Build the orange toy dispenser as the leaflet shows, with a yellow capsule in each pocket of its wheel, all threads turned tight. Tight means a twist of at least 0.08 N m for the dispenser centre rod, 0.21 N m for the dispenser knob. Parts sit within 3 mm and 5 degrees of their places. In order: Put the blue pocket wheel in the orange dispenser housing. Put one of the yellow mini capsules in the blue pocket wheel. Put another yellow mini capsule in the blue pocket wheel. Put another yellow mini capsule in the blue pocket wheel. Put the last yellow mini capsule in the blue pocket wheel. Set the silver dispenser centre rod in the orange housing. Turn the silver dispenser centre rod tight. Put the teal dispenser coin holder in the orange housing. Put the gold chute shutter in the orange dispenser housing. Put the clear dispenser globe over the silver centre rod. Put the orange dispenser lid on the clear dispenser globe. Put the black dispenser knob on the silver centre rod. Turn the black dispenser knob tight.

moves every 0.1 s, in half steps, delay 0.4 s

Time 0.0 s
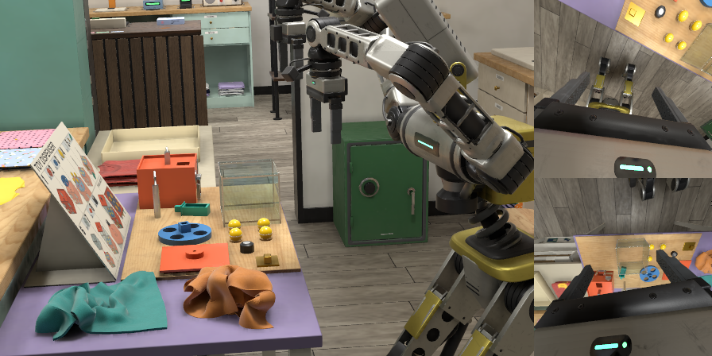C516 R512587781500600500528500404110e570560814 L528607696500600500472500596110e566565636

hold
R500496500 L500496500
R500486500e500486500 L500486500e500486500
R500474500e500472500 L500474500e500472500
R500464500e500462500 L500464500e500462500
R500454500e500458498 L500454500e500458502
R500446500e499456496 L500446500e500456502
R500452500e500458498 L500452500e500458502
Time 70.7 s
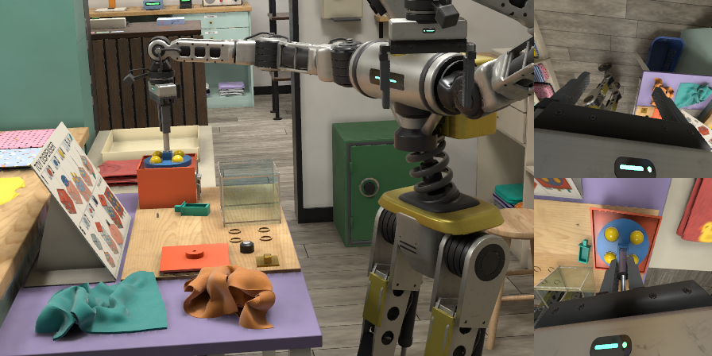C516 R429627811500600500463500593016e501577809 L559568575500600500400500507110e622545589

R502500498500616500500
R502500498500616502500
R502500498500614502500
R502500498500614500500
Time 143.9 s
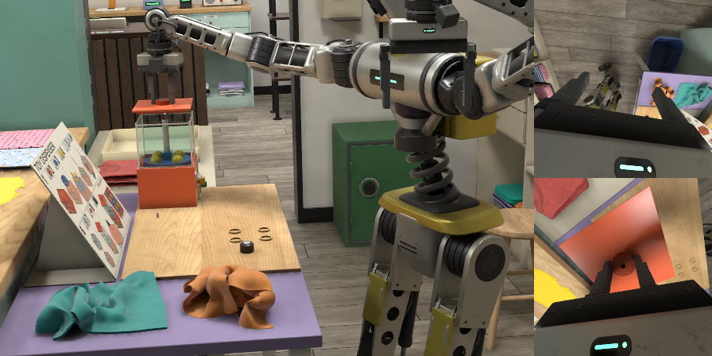C516 R429608811500600500597500477038e496577805 L559568575500600500400500507110e622545589

R500510500
R500508500
R500508500
R502510500
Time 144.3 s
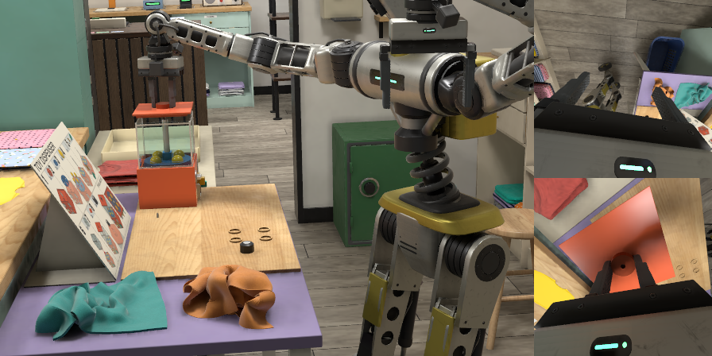C516 R429611811500600500597500477038e497578806 L559568575500600500400500507110e622545589

R502510500
R500508500
R500506498
hold
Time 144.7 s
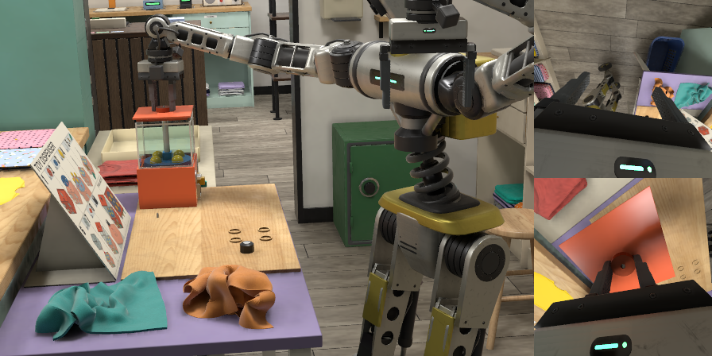C516 R429613811500600500597500477038e498578806 L559568575500600500400500507110e622545589

hold
R500500500
hold
R500502500500500502518
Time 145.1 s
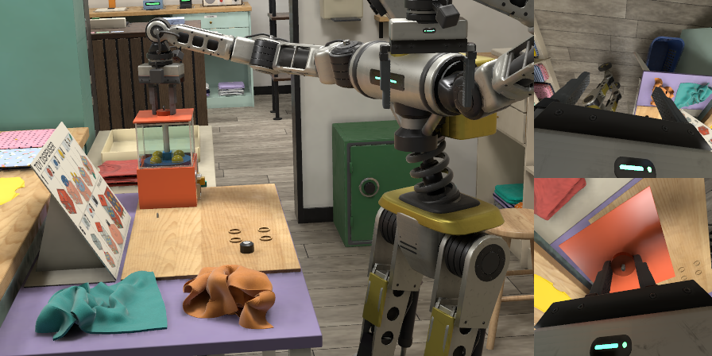C516 R429615811500600500597500477038e498579807 L559568575500600500400500507110e622545589

hold
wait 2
R500490500
R500468498500498500500
R504458490500486500500
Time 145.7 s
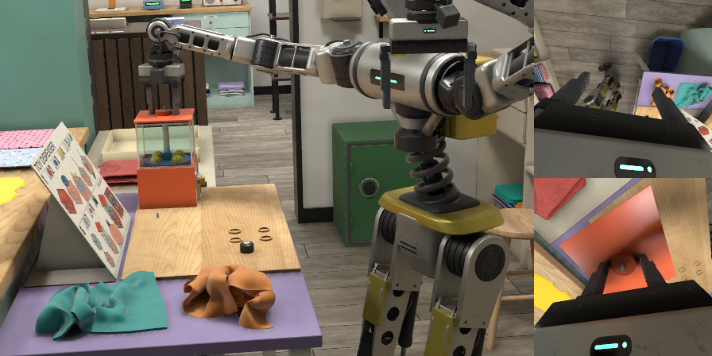C516 R429615811500600500597500477056e499579807 L559568575500600500400500507110e622545589

R512464476500470500500
R520476462500452500500
R527490450500436500500
R531500442500426500500
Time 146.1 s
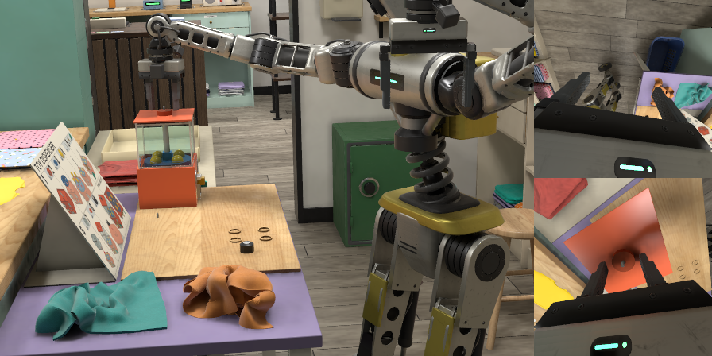C516 R429611810499600500598500479056e498578807 L559568575500600500400500507110e622545589

R531506440500424500500
R531508442500424500500
R531508440500422498500
R533508440500422498500
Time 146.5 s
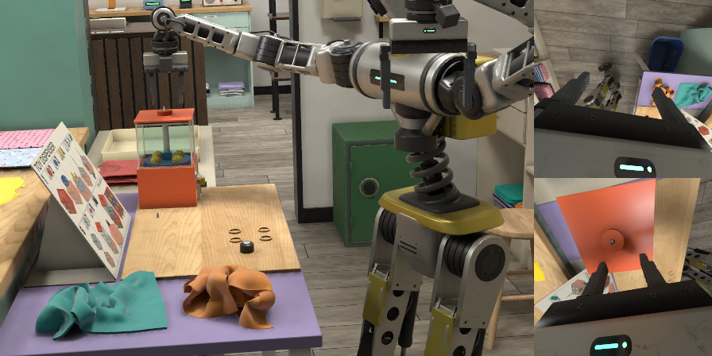C516 R434607801499600500598501519056e500577809 L559568575500600500400500507110e622545589

R533510440498424500500
R531516442498424500500
R531524442500424500500
R531532440500424500497
